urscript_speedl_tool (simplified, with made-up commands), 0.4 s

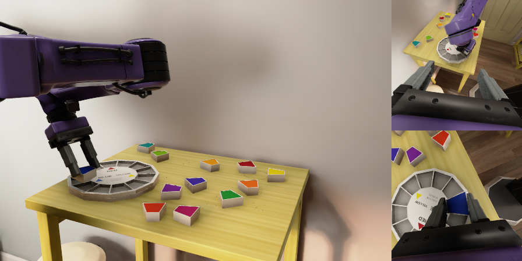R -267 314 795, 44 83 -34, -61 0 -79, 44. L -504 132 890, 82 56 -12, -21 10 -97, 94. Camera 382, 0 27 96, 100 0 0

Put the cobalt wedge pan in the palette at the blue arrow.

right: speedl(in_tool([-0.013, -0.001, 0.020, 0.00, 0.00, 0.00]), a=5)
right: rq_move(146)
left: speedl(in_tool([0.000, 0.000, 0.000, 0.00, 0.00, 0.00]), a=5)
left: rq_move(0)
